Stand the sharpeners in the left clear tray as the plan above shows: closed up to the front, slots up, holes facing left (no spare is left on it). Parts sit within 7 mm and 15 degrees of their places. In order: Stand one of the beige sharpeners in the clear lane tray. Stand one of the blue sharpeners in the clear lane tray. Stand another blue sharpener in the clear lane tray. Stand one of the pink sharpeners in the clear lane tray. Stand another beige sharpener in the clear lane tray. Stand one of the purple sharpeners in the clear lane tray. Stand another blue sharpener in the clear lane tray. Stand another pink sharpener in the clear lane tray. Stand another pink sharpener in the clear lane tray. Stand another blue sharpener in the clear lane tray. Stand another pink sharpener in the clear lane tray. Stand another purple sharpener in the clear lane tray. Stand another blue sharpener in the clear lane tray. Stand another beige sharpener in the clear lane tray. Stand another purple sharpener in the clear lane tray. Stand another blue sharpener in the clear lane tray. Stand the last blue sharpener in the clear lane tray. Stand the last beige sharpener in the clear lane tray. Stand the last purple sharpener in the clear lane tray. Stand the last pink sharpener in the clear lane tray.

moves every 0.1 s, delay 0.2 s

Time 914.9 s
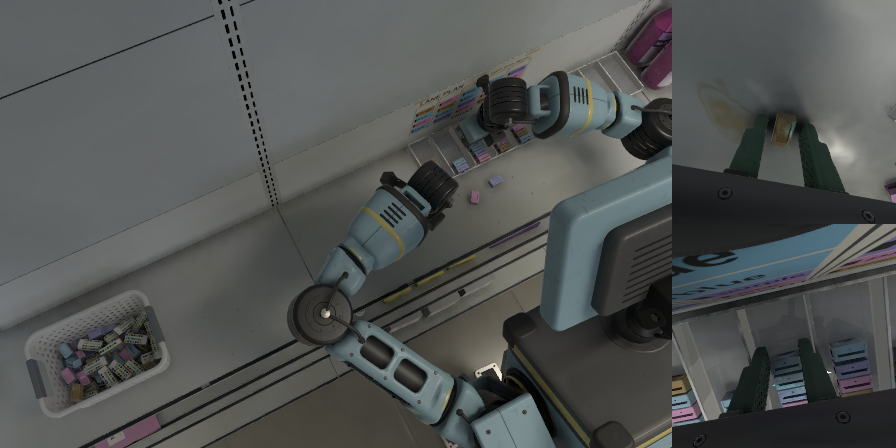C570 R577787404491598515588501548028e658745390 L545788353500600500572500569031e495729294

R500500500
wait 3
R500500500500500500510 L500500500500500500482
R500500500500500500503
hold
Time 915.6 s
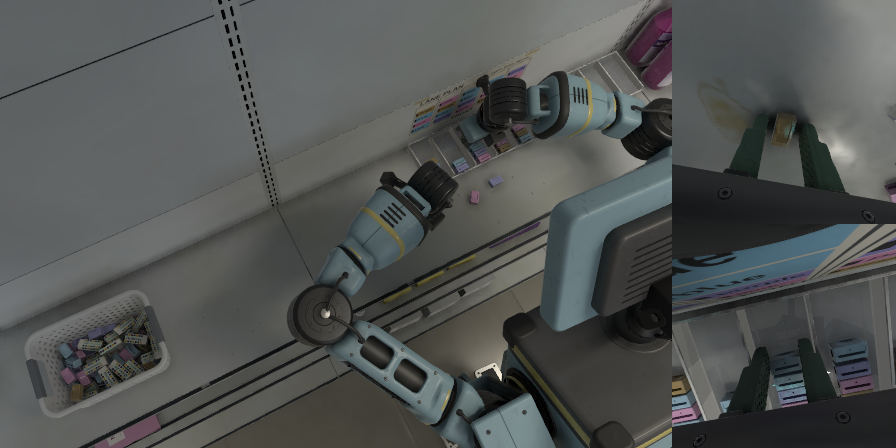C570 R577787404491599515588501548028e658745390 L545788353500600500572500569031e495729294

hold
hold
L500500500500500500496
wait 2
R500494500 L500492500
R500487500 L501484500
R500478499 L502477500500502498500
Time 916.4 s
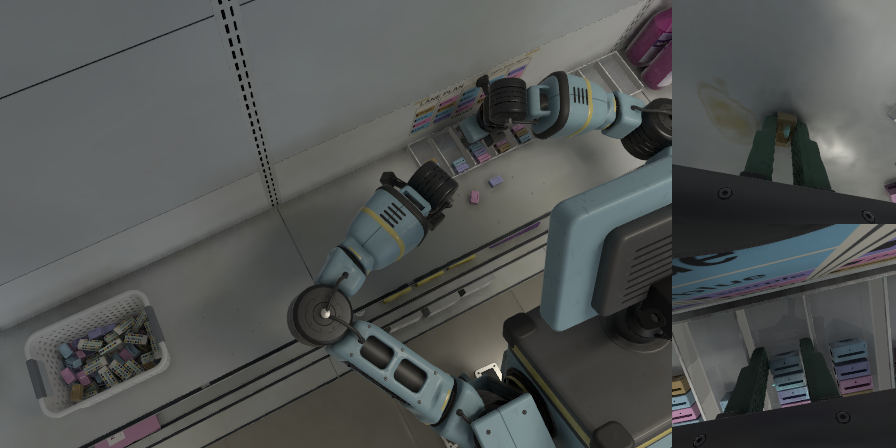C570 R577787404491598515588501548031e658745390 L545788353500600500572500569016e495729294

R500473498500499500500 L505476500500506494500
R498474493501496502500 L509483502501512487500
R496480485501490506500 L513491503502517482500
R493487473502482511500 L516496503503519479500
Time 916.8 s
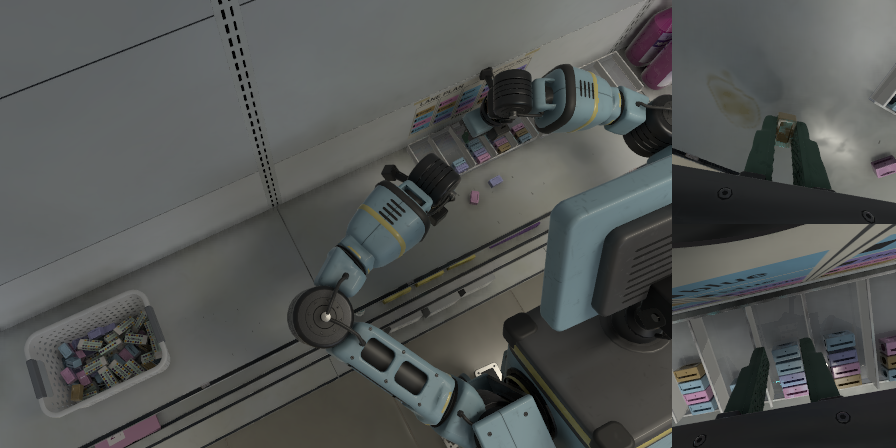C570 R578779404491598515588500548031e658741389 L546780353504600500575497566016e495726293

R491491462503475515500 L517496504504519478500
R490494456505472517500 L517496504506519478500
R490493454507472518500 L516496503508519478500
R490493453509472519500 L516496503510518478500
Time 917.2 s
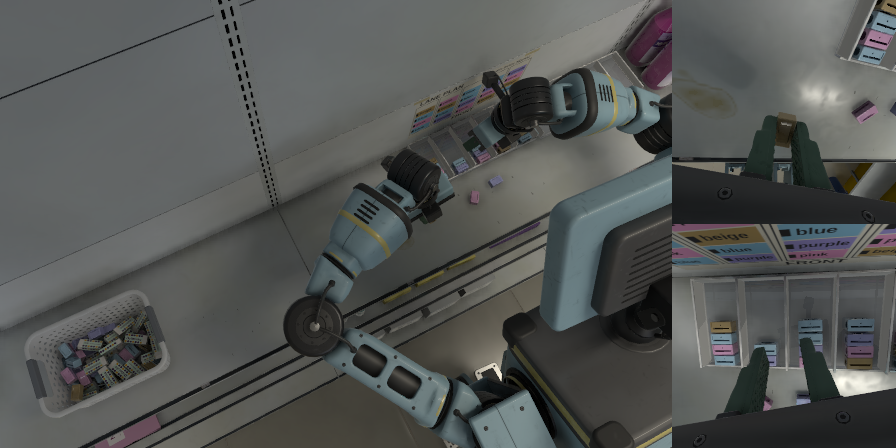C570 R575772393473595514573510568031e663741390 L553777354533594499585471544016e492734291

R489493453511473519500 L516495504511517478500
R489492454513474519500 L515495504512515479500e498522497
R490492456514476519500 L513495503512513481500
R493493464512481516500 L509496502508509486500
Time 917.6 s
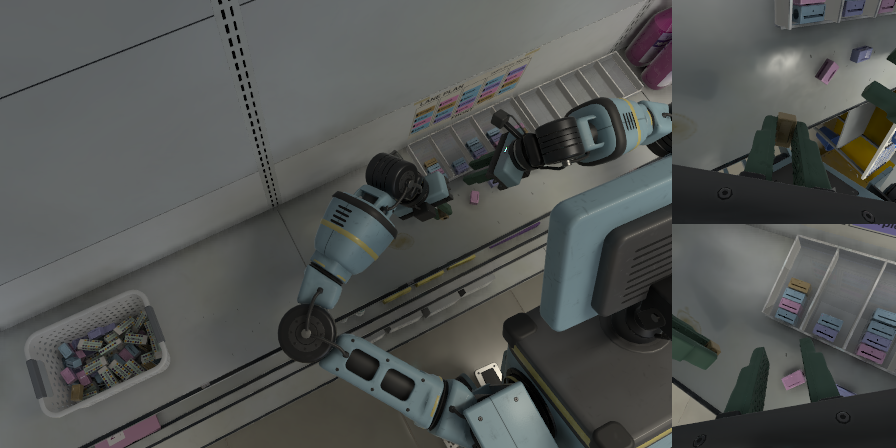C570 R570769373444582509535514593031e671748392 L560775356561579498578440516016e490744289

R495495474508487511500 L504499501504505493500
R497497487504494506500 L502500500
L501500500501500499500
L500500500
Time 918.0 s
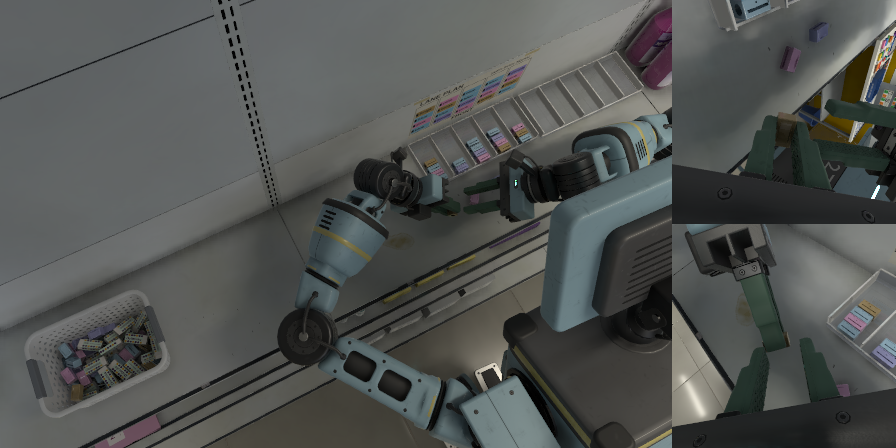C570 R567766357425566503505501600031e673752391 L564773356576565497565424497016e490751289

R500500501500500500500
R500501500500500500513
R497503500
R493507500
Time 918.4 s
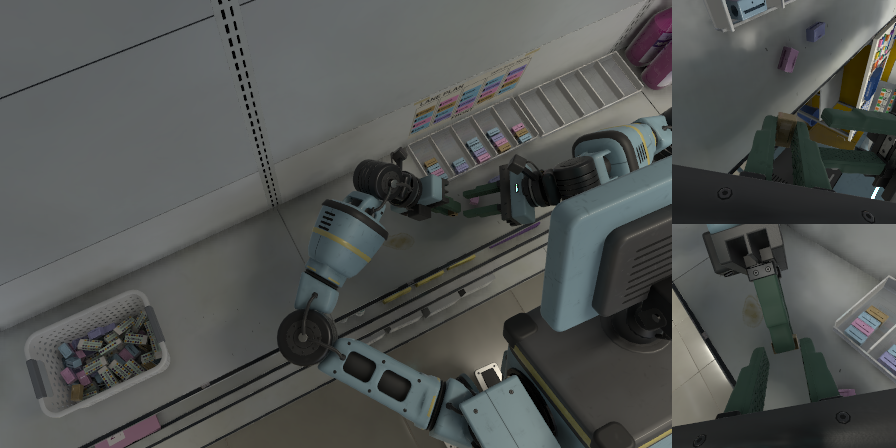C570 R567766356423564503504500600031e673753391 L564773356577564498564423497016e490751288

R488510501
R485512501
R487511501
R491508500
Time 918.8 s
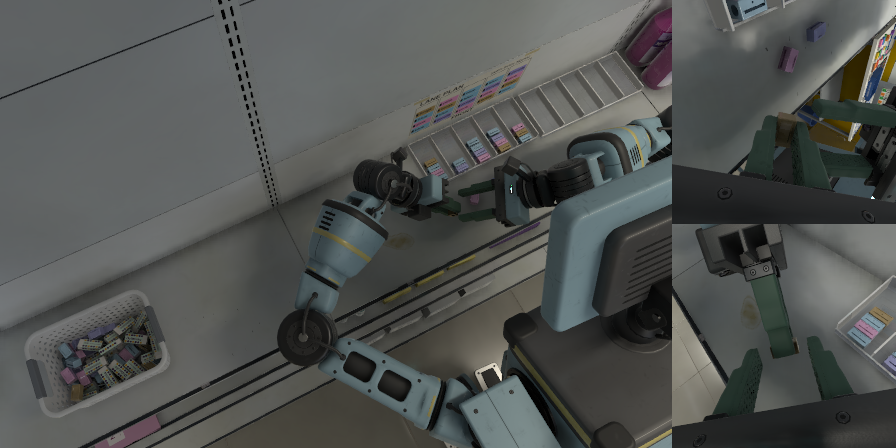C570 R564768356423564503504500600044e671754391 L564773356577564498564423497016e490751288

hold
R499501500
hold
hold
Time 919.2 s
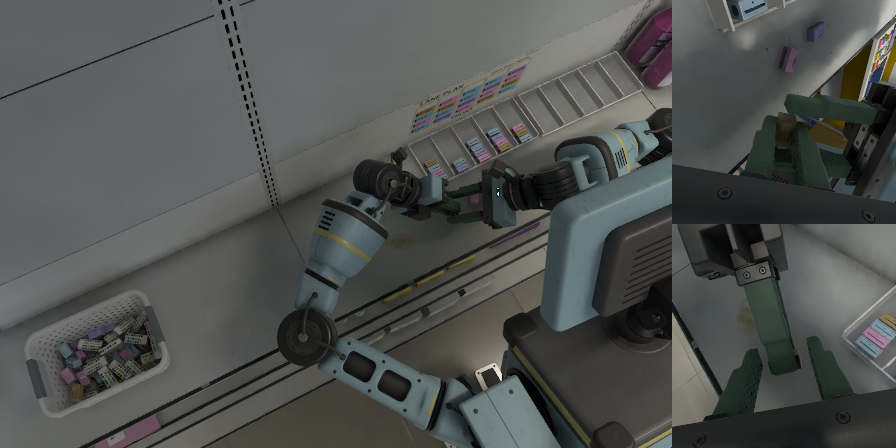C570 R560772356424564503504500600044e667756391 L564773356577564498564423497016e490751288

R500500500500500500481
hold
hold
hold
hold
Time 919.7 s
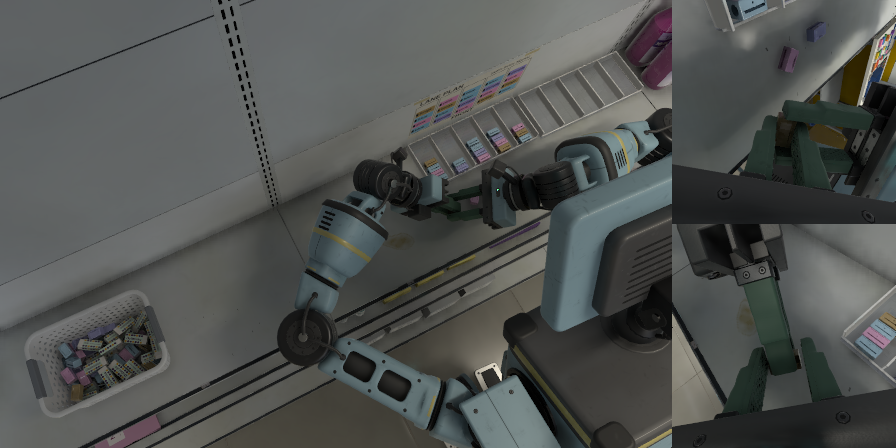C570 R560772356423564503504500600028e667756391 L564773357577564498564423497016e490751288

R500500501500500500495
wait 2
L500500499500501500515
hold
L500500500500500500500
hold
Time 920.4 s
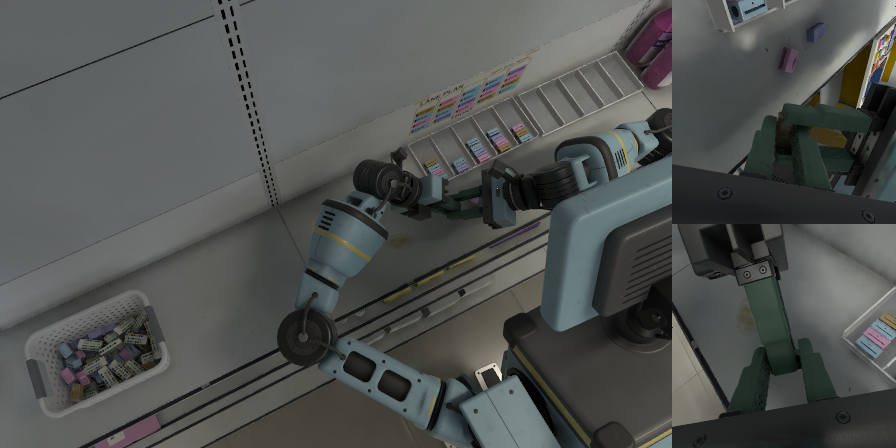C570 R560772356423564503504500600028e667757391 L564773356577564497564423497023e490751289

L496497500
L490491500
L481484500499499501500
L473480500497498502500
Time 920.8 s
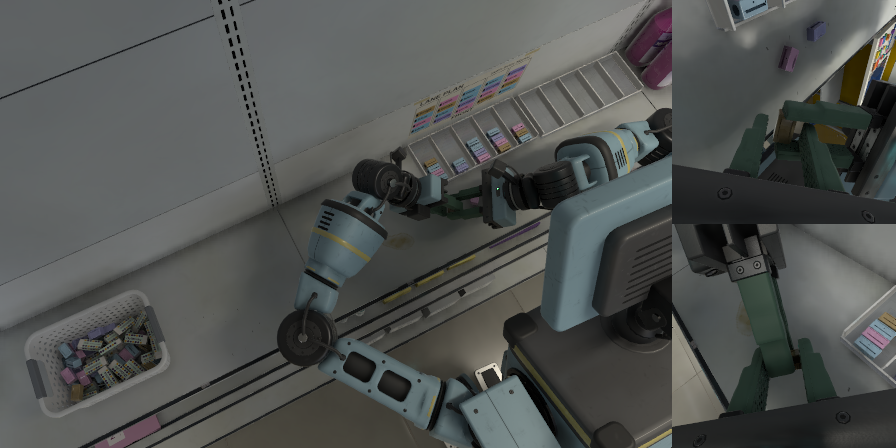C570 R560772356423564503504500600028e667757391 L563772356577564497564423497031e490751288

R501500505498503497500 L473484499491491506500
R503502515493509492500 L478495498482481512500
R504504525489515487500 L483506496475472517500
R506507533486521482500 L487512496472466520500
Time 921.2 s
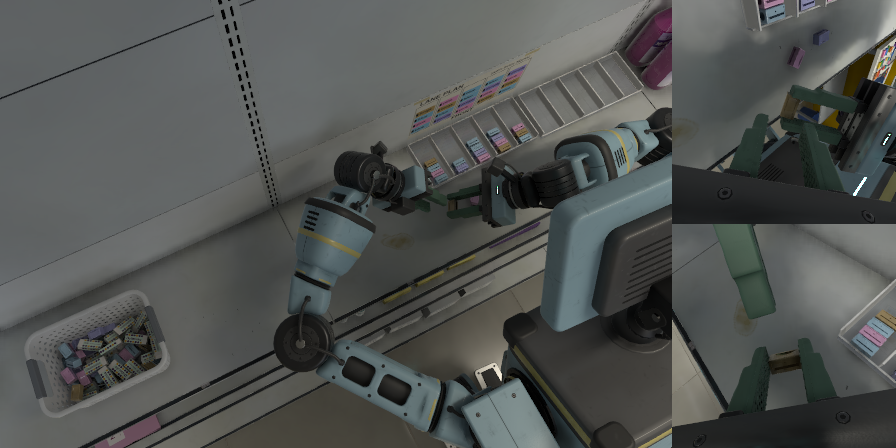C570 R560772358426567504507503600028e667756391 L552766356572569498569428510031e489746286

R507507537486525480500 L487514495473462521500e502474498
R507506538488527480500 L487514495476459521500e503473498
R507506538490528480500 L486513495480456521500e504474499
R507505538491529481500 L487512495483455521500e505477501
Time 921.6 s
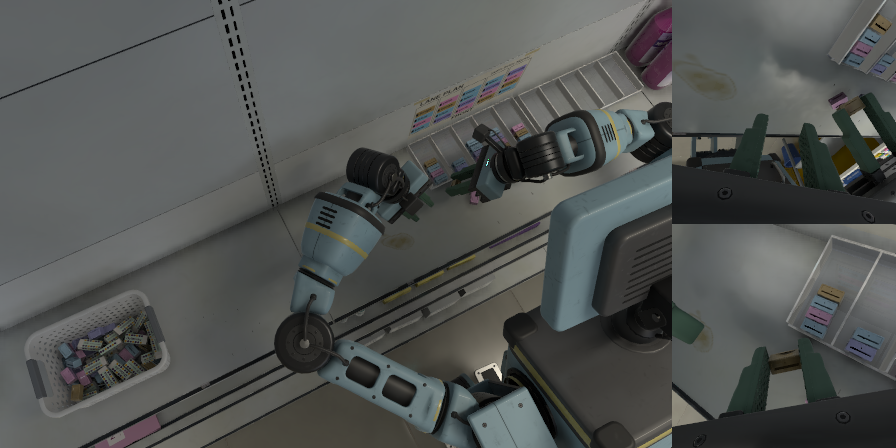C570 R562775372447585509541516590028e663751390 L546771354549587499564465568031e489736285

R507504537493529482500e488489495 L487512495486454520500e507478502
R507504535496528483500e476485492 L486512496490453520500
R506505528498522485500e476489491 L487512496493458519500
R503498517500513492500 L491505497497467515500
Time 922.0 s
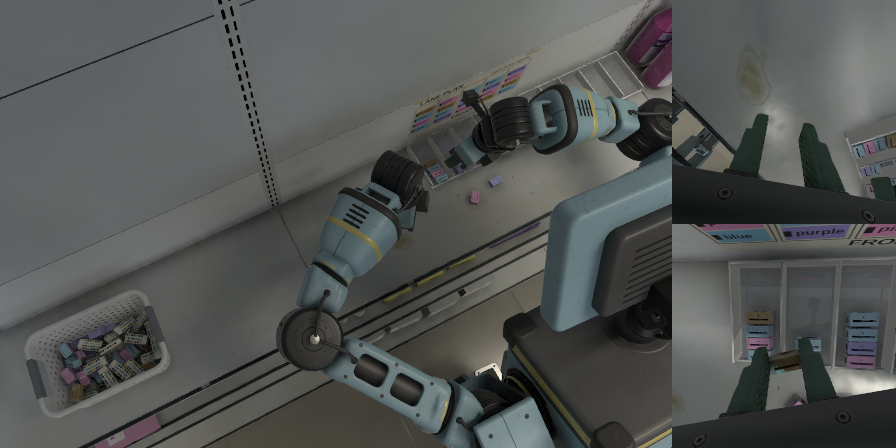C570 R566778389478597513578509562028e654743388 L540777352520598500511497599031e491726285

R502501508500506497500 L495506497499479509500
L498503498500491504500
L499500500500498501500
hold
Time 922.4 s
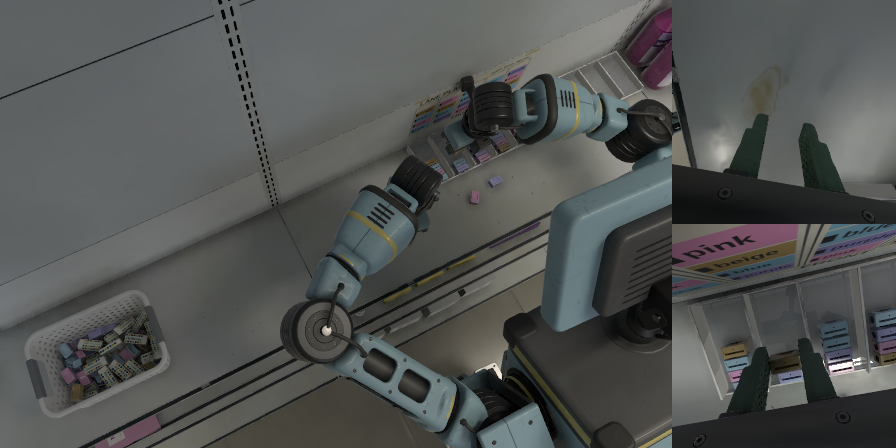C570 R567778395491599515588501547028e647741386 L537779351500600501470499595031e494719286

L500500500
R500501500
R500502499
R499504499
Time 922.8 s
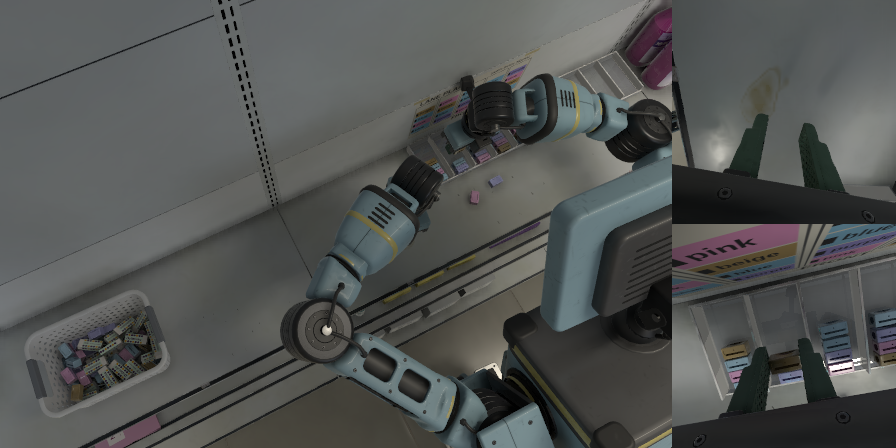C570 R567778395491598515588501548028e647740386 L537779351500600500470500595031e494719286

R499506499
R499510498500500499500
R500514498
R500515498
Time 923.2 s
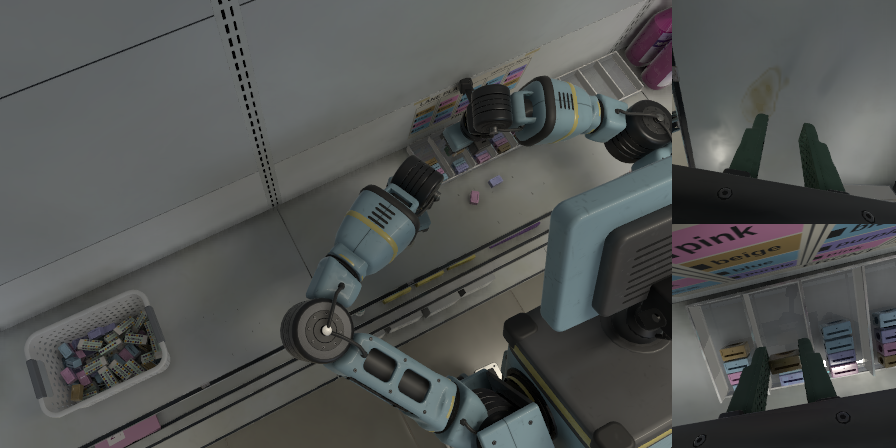C570 R567780395491599515588501548028e647741386 L537779351500600500470500595031e494719286

R501515498
R501513498
R501509499
hold
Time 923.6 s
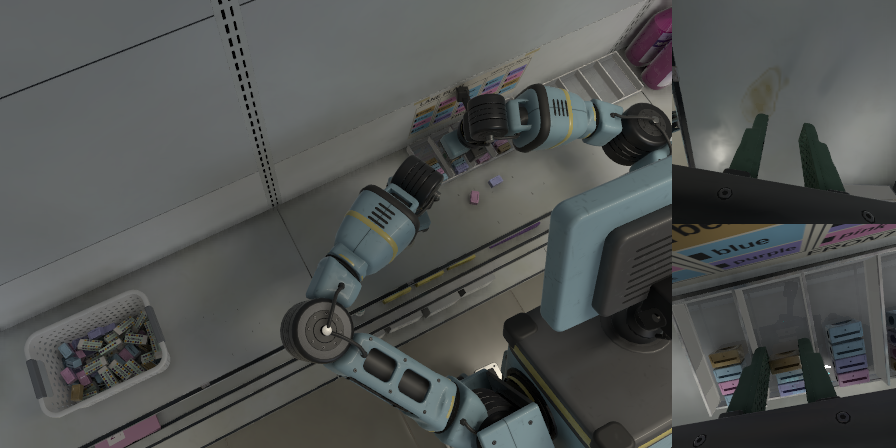C570 R567786394492599515588500548028e648744386 L537779351500600500470500595031e494719286

hold
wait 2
R500501500500500500510
R500501500500500500503
hold
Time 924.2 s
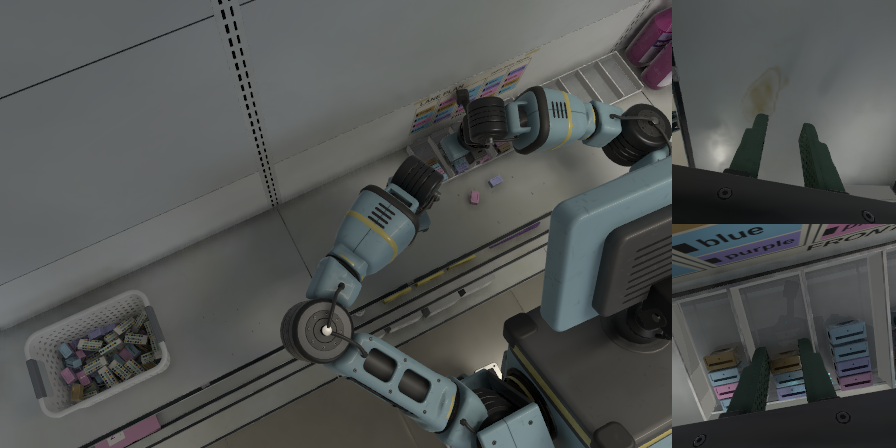C570 R567788394492599515588500548028e648746386 L537779351500600500470500595031e494719286

hold
hold
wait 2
R500493500
R500485500
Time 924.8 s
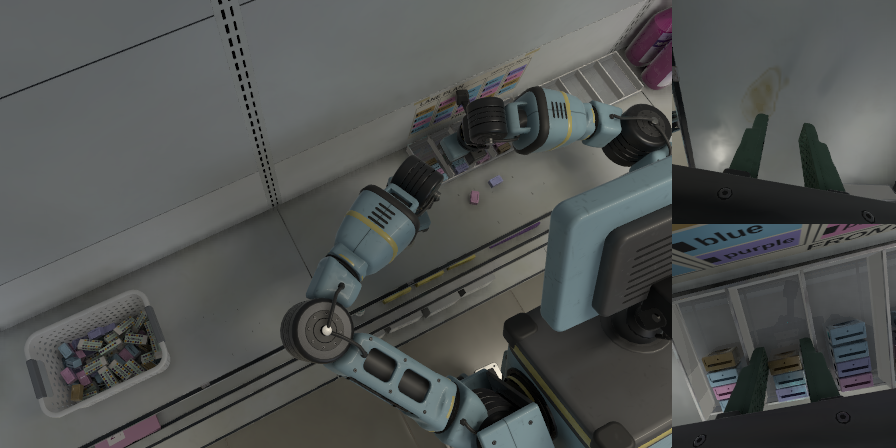C570 R567788394492599515588500548031e648746386 L537779351500600500470500595031e494719286

R500476500 L503500501
R502471499 L508500504
R510474499 L523500512
R523481500 L538500521
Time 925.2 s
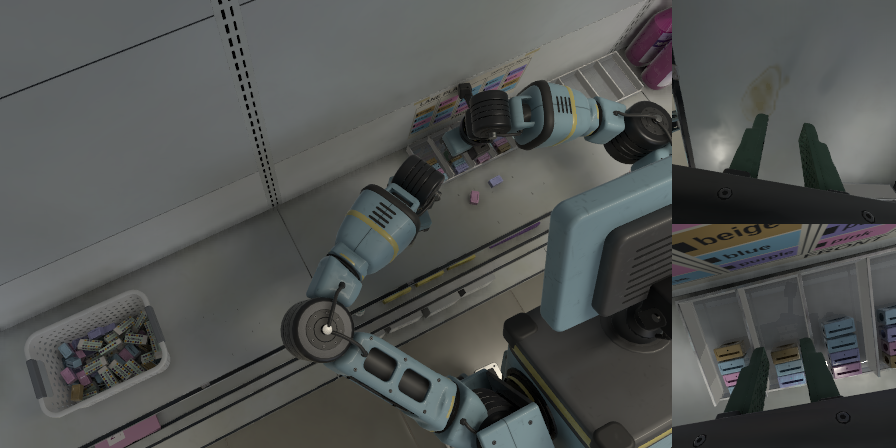C570 R567780394492599515588500548031e648743386 L538779351500600500470500595031e494719287

R541489501e539487511 L550500527
R555493501e554489513 L554500529
R561495499500501500500 L555499529
R562496498 L555500529
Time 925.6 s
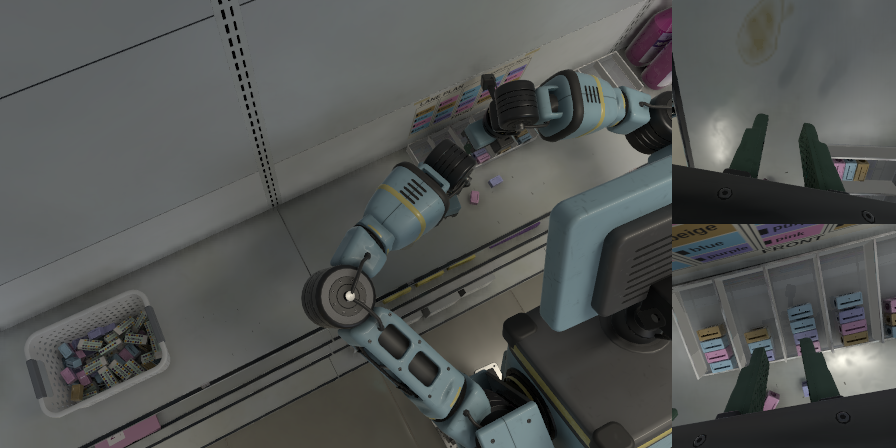C570 R579773394492598515588500548031e656737388 L554779360500600500470500595031e503717299

R562494499 L554499529
R562496499 L552501528
R562496499 L545500524
R560497499 L535500518
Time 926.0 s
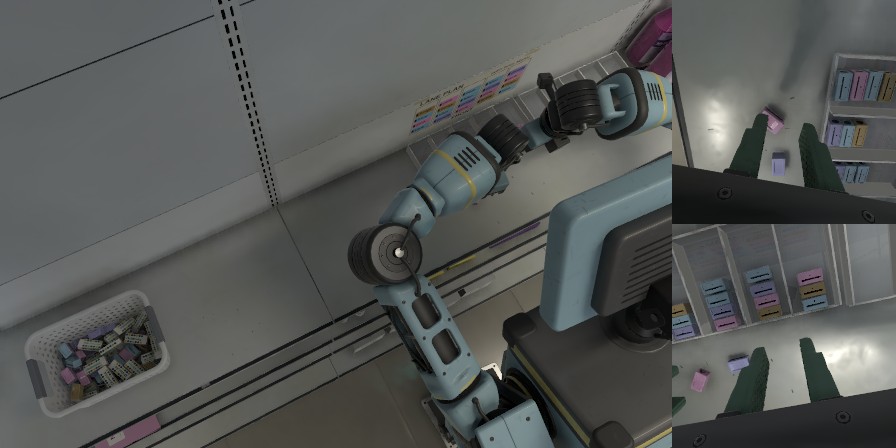C570 R606771393491598515588500547031e682737391 L578779372499600500470500595031e521717316

R548497499 L519500510
R534498499
R517498499
hold
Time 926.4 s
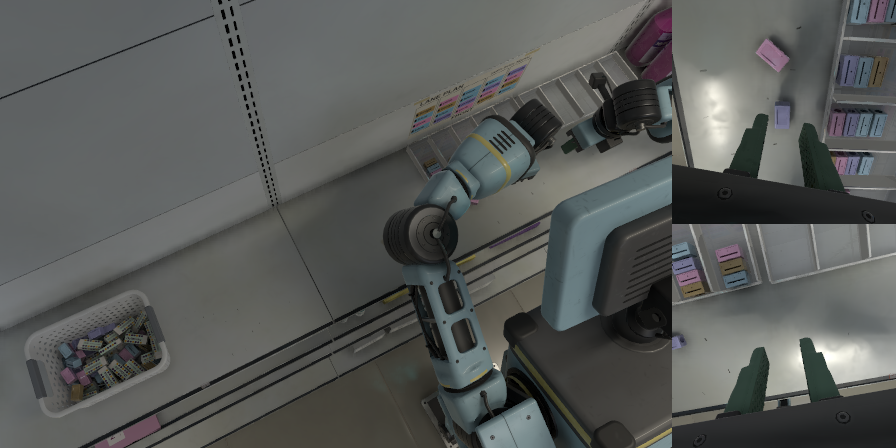C570 R629769392491598515588501547031e705739387 L591779379499600500470500595031e535718325

R500500500
hold
R501500501500500500513 L501501500
L502505500
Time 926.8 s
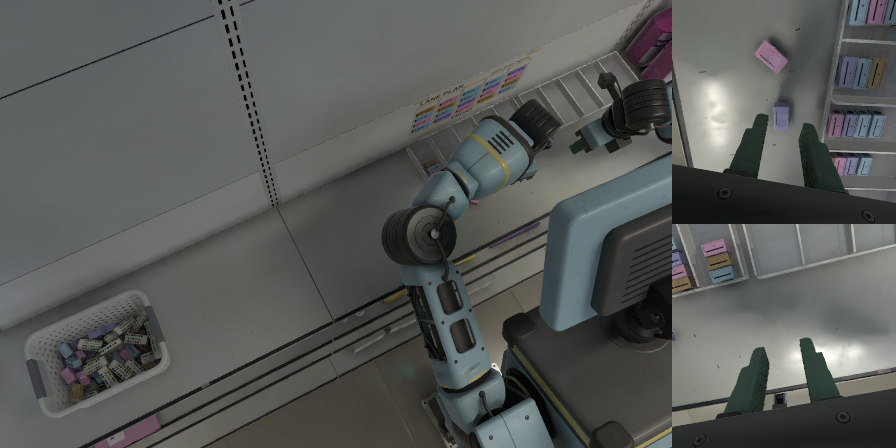C570 R631769392492599515588500547031e709739385 L590779379500600500470499595031e535718325

R500500500 L503511500
L502517500
L502519501
L501516501
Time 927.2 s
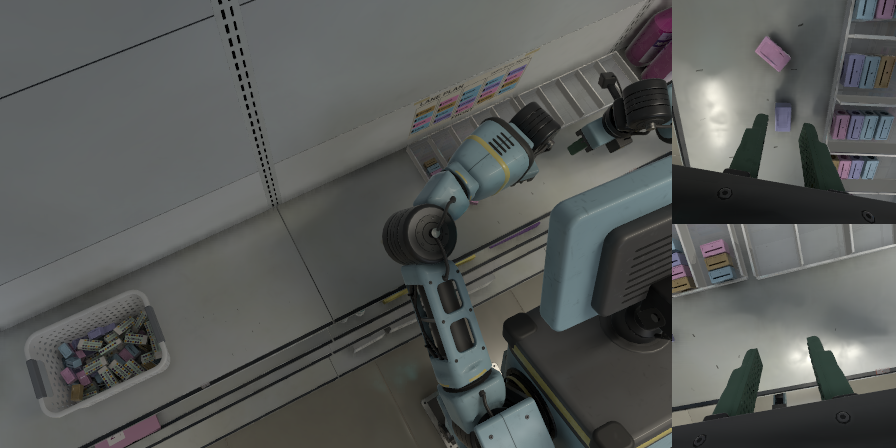C570 R631769392492599515588500547044e709739385 L591782379500600500470499595031e535719325

L501511500
L500505500
hold
hold
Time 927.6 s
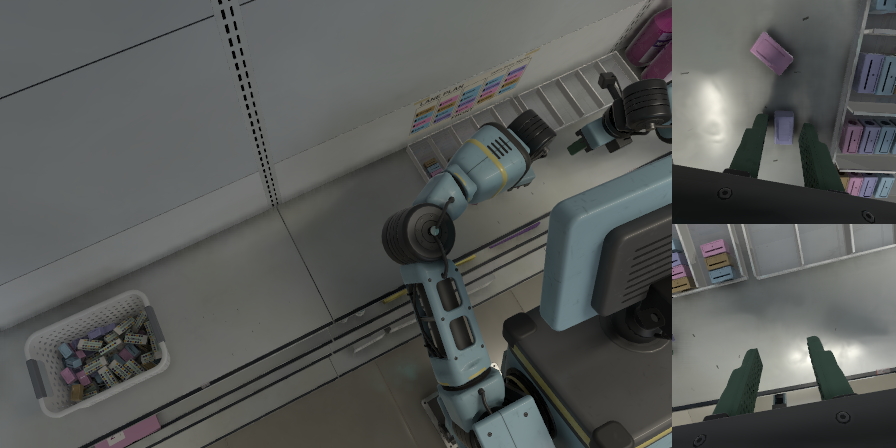C570 R631769392492599515588500547044e709739385 L591789379500600500470500595031e535722326

hold
L500500500500500500482
hold
hold
hold
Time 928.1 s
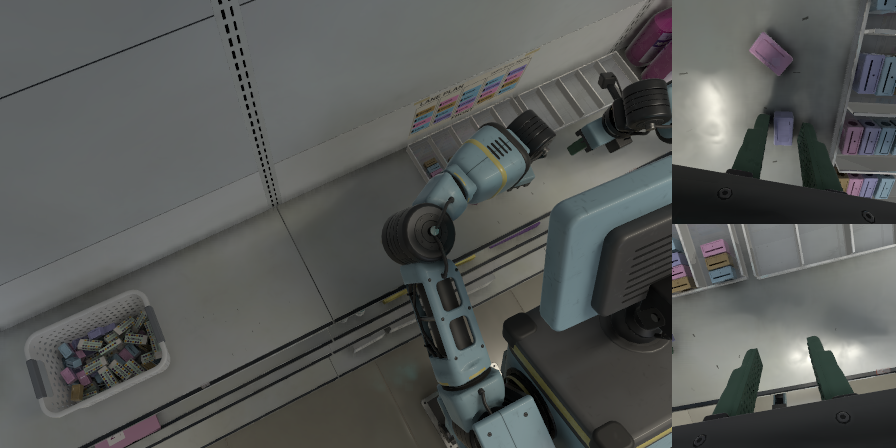C570 R631769392492599515588500547044e709739385 L591789379500600500470499595021e535723326

L500496500
R499500500 L500489500500500500496
R491500495500496502500e498498501 L498481498500503498500
R478500488501490506500e493500503 L496476496500509496500
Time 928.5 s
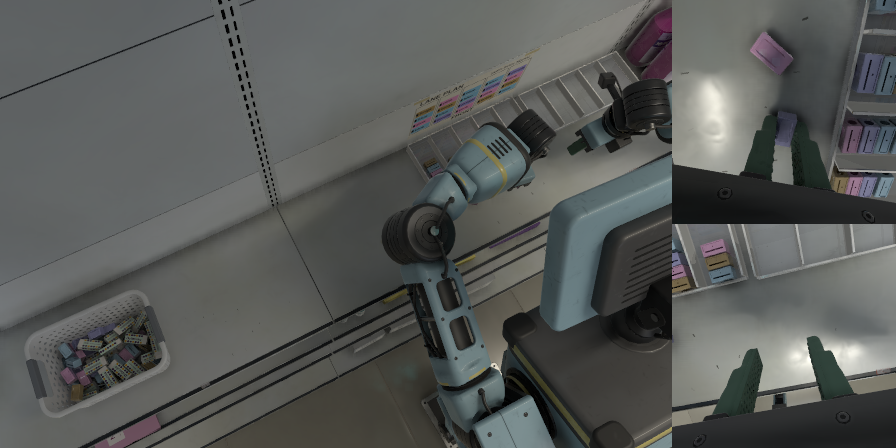C570 R631769392492599515588500547044e709739385 L591787379500600500470499595016e535722326

R463499480502483511500e486503505 L490479492501519492500
R451499473503477514500e480505507 L484487487503532486500
R445498470504475515500e476506508 L479494483506541481500
R443498469506474516500e473508508 L477497481509545480500
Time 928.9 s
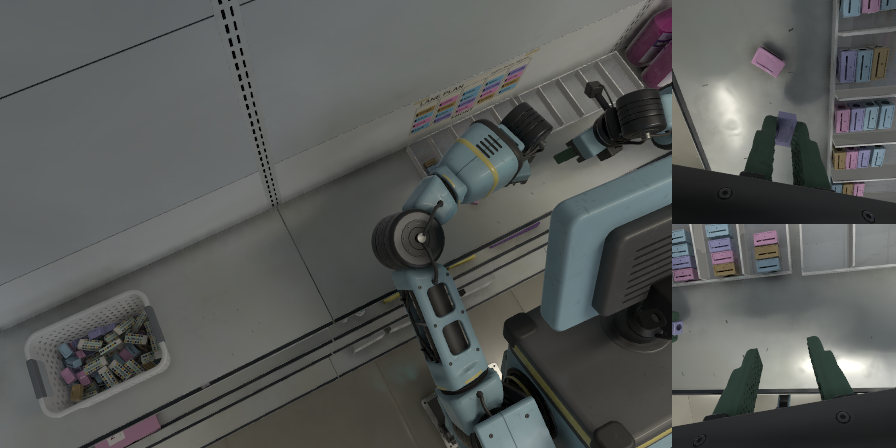C570 R620769386478597514578508562044e706740387 L589779377509600501490500600016e530720323

R444498469508474517500e472510507 L477497480512545480500
R445498469509476517500e469511506 L478497480516544480500
R445496469510477518500 L478495481520542480500
R444497469512477518500 L477495481523541479500
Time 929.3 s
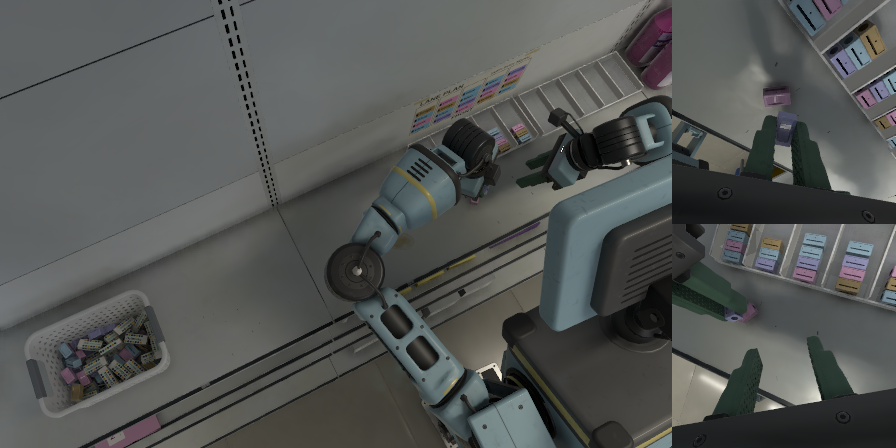C570 R596768373452587510546515588044e694743390 L579777368539592499550480584016e509732313

R447498471513479517500 L477496481525539479500
R452498474512483516500 L477495481528536480500
R461503482509488512500 L480496483526529483500
R471510491505494506500 L486497488519520488500
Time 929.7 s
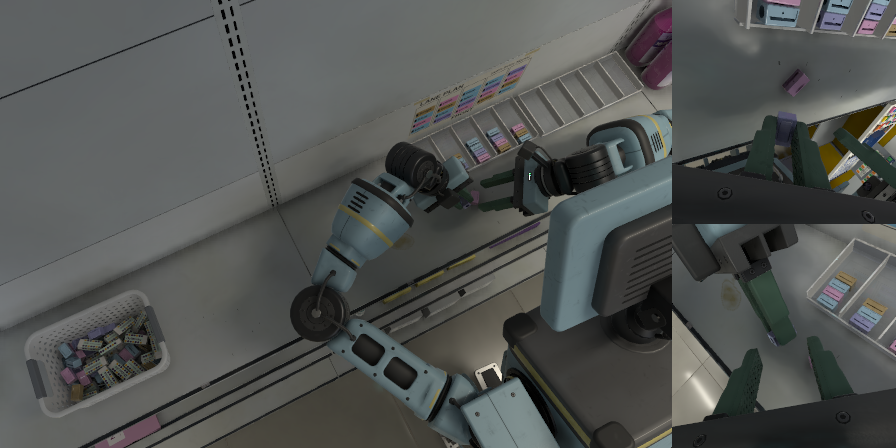C570 R573766360429571505512506599044e680748392 L569774360565576498572438532016e496748298

R480512498 L493498494511512493500
R486511501500500501500
R492507501
R497504500 L501500500500500500500
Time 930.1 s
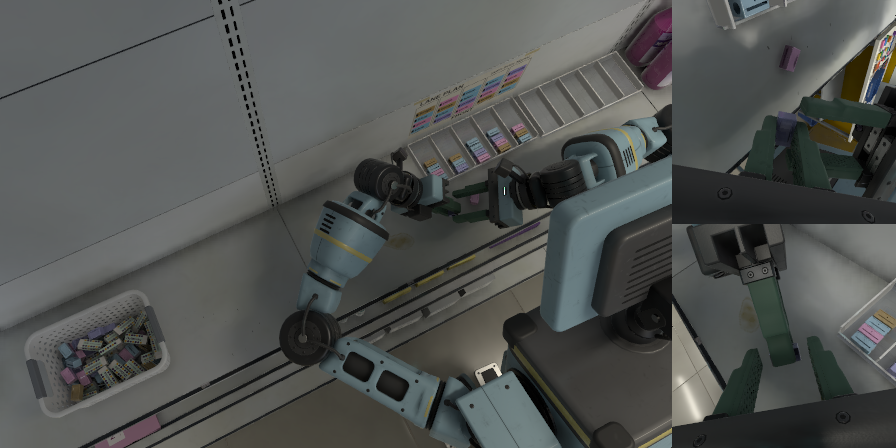C570 R561770356424565503504500600044e669753391 L564773356576564497564423497016e491757290

R499501500
hold
hold
hold
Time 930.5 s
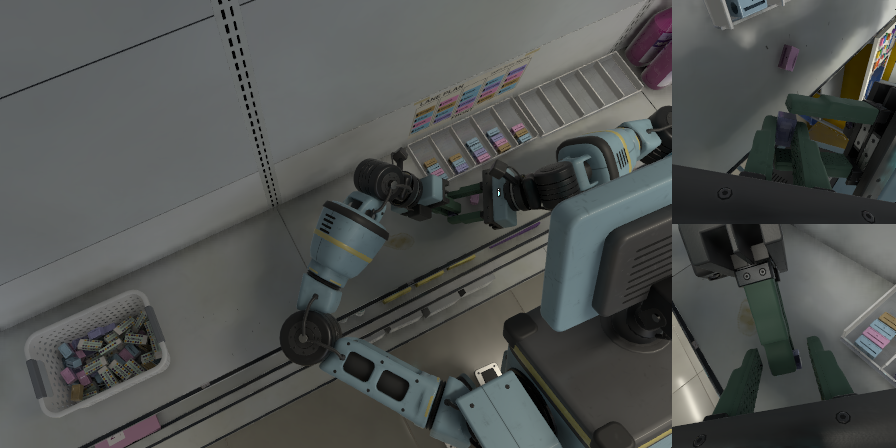C570 R560771356423564503504500600044e668755391 L564773356577564497564423497016e491757290

R501500500500500500481
hold
hold
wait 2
R500500501500500500495
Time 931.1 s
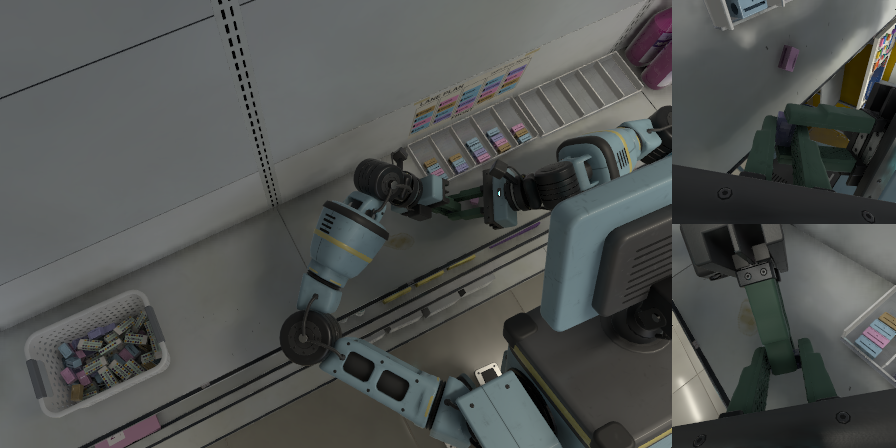C570 R560771356423564503504500600028e668755391 L564773356577564497564423497016e491757290

hold
hold
L500500499500500500515
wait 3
L496497501
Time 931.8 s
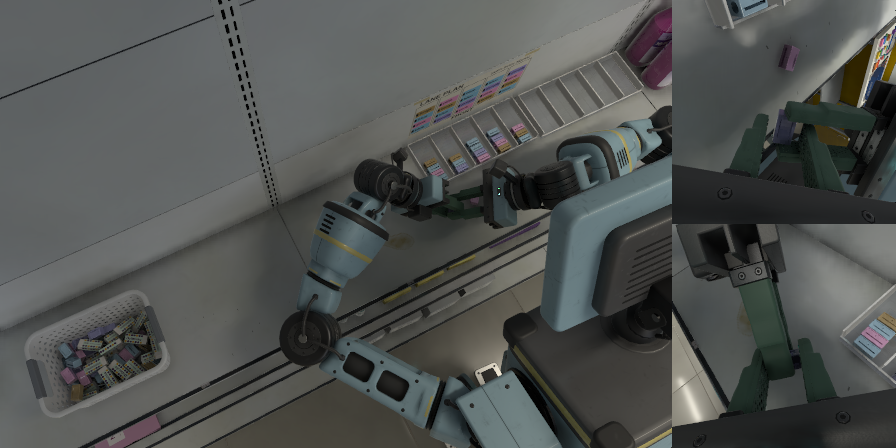C570 R560771356423564503504500600027e668755391 L564773356577564497564423497031e491757289

L489491501
L481484500501502500500
R500500500500500499500 L475479500503503501500
R506501509497503496500 L480482502511510504500
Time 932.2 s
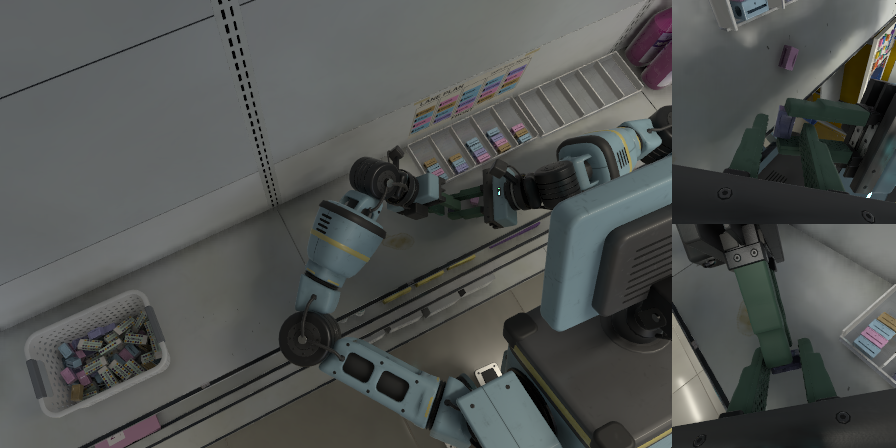C570 R560771356423564503504500600027e668755391 L561771356576564497564423497031e491757289

R515503523493508492500 L494493505522521508500
R525505538490514488500 L507504507530530511500e507496515
R532506549488519484500 L513508507533536512500
R536505553487522482500 L514509506533539513500
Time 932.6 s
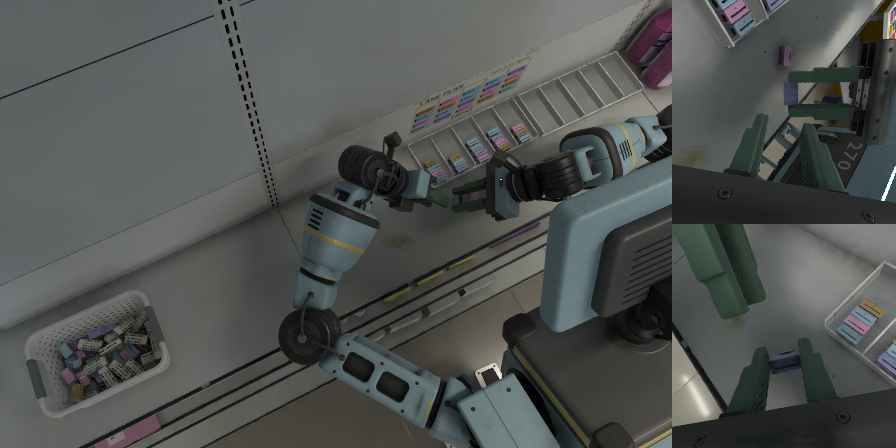C570 R564772363429570504512506599027e670753391 L555766358571571496565433466031e491753291

R536505553488523482500 L514509507532541512500
R536506554490525483500 L514509507530543512500
R537506554492526483500e509484500 L514509507527544513500
R537505554493526483500 L514509507525546513500
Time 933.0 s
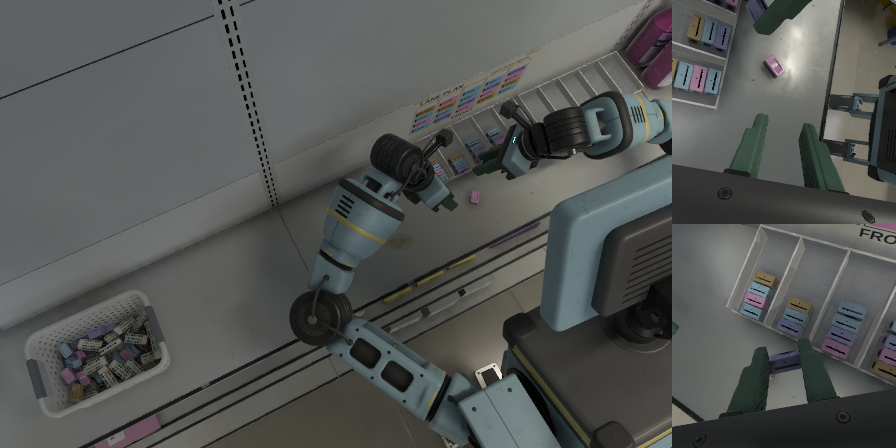C570 R579775385452587509546516587027e679749392 L561769361555583497535473410031e496753298

R537503554495526483500 L513509507523547513500e515494519
R533503549497524485500 L513508507521548513500
R527503539499520487500 L513508507518549513500
R518503526500513491500 L514509507515550513500e517486518
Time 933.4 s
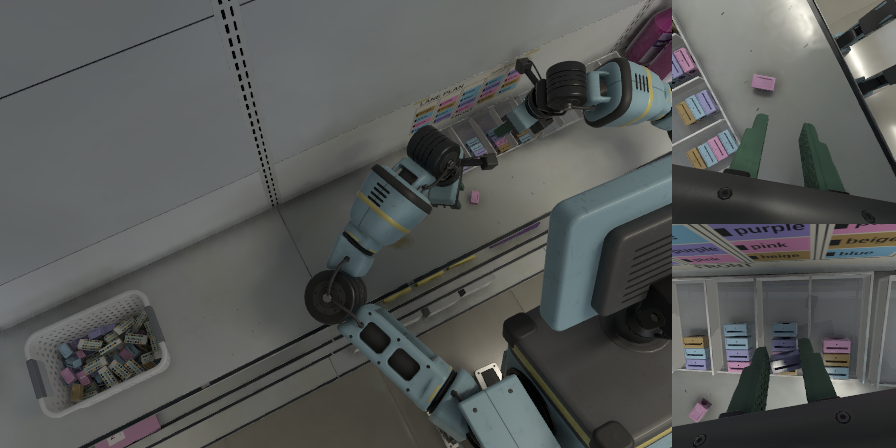C570 R595777409479597514579508561027e681743392 L567773363537593498470510405031e502752307

R508501512500506496500 L514508507513550513500e516480516
L514507507511551513500e517477515
R499500500 L514507507508551513500e520480516
L511505507505546512500e520484514
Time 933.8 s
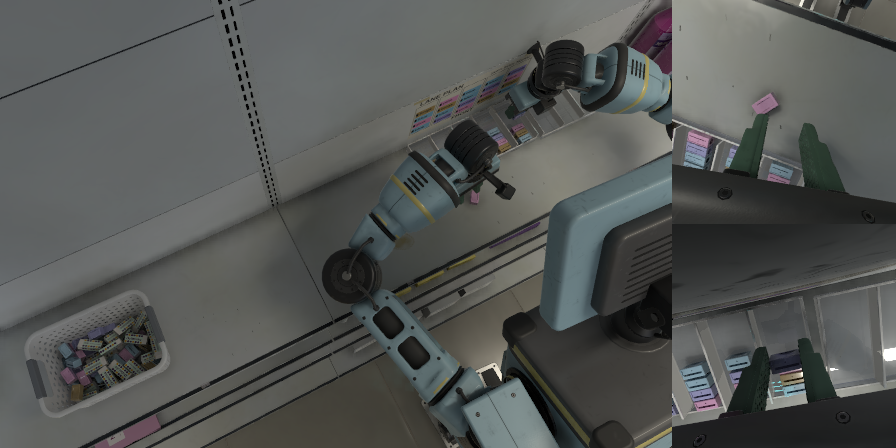C570 R602778418492599515588500547027e680741392 L573777366517598499412515454031e509746315

L509505505503536510500e516485510
L505503503502523506500e510483505
R500501499 L502502501500510503500
hold
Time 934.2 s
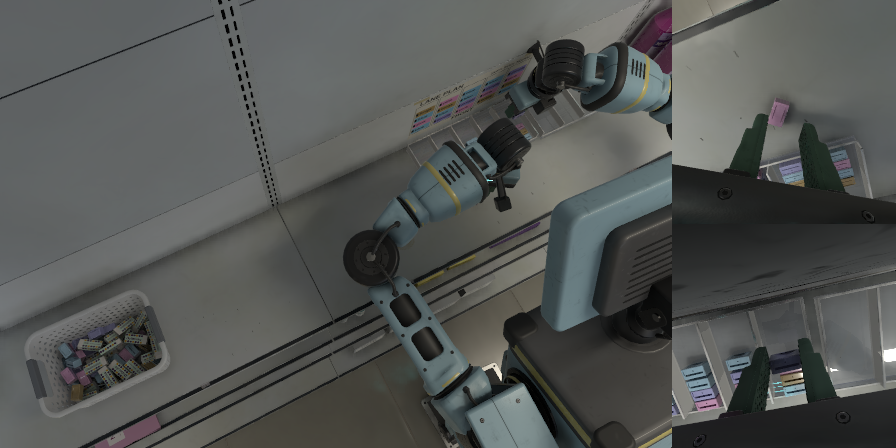C570 R602778418492599515588500548027e680740391 L578779369501600500401501514031e517739320

hold
hold
R500503500 L501505500
R500508499 L503510500
R501514498 L503516500
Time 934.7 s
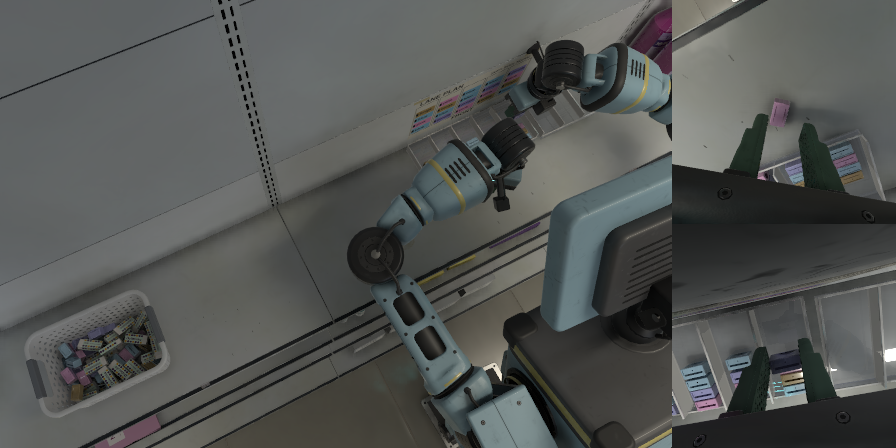C570 R601778418492599515588500548027e680740391 L578779369499600500402499518031e519736321

R501517498 L503518500
R501517498 L501517500
R501514499 L500512500
R501510499 L500506500
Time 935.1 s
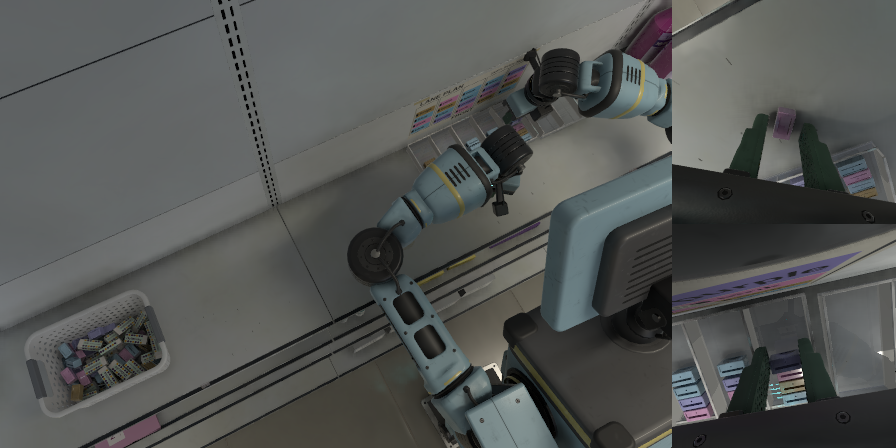C570 R602784417492599515588500548027e681743392 L579786369500600500402500518031e519739321

R500506499
hold
hold
R500500500
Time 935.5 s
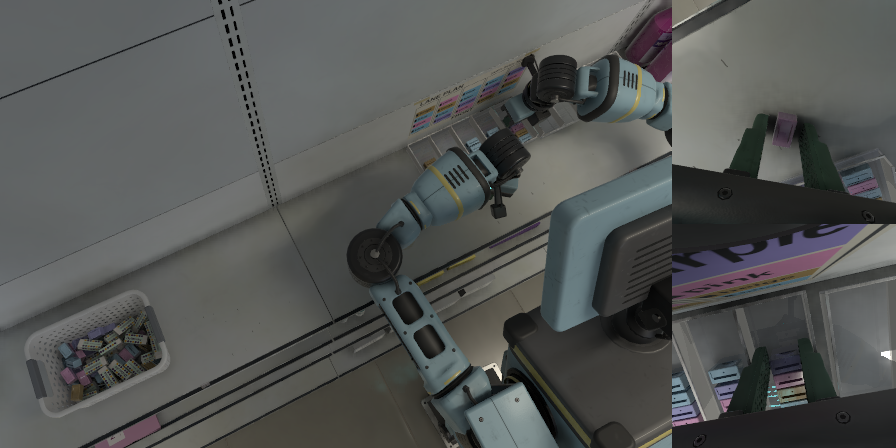C570 R602787417492598515588500548027e681745392 L579788369500600500402500518031e519741321

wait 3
R500500500500500500510 L500500500500500500482
R500500500500500500503
hold
hold
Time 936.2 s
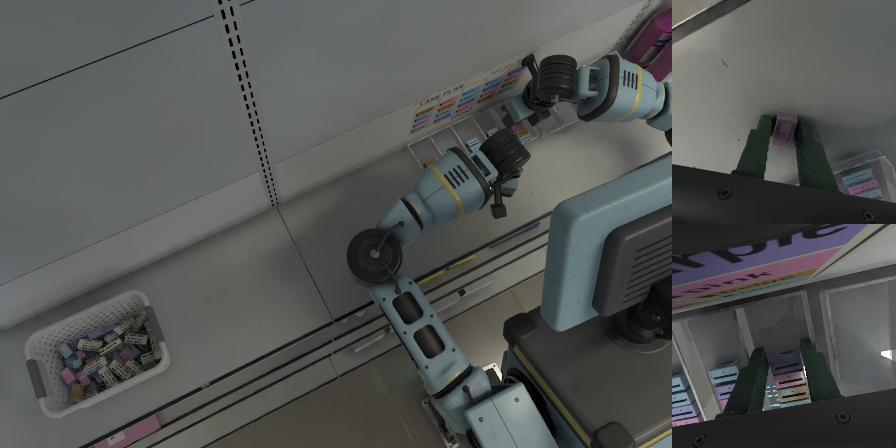C570 R602787417492599515588500548032e681745392 L579788369500600500402500518017e519741321

hold
L500500500500500500496
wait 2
R500494500 L500492500
R500487500 L500484500500499499500
R500477499 L499477499500494498500
R500472499 L497476497499485496500
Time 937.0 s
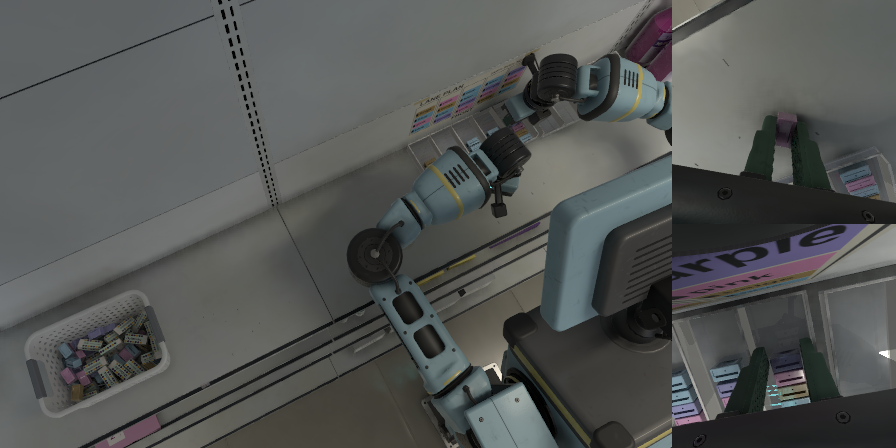C570 R602785417492599515588500548030e681745392 L579786369500600500402500518016e519741321

R500475500 L495483495498471492500
R500483500 L494493494496459489500
R499492500 L493498494494453488500
R499497499 L492498494492451487500
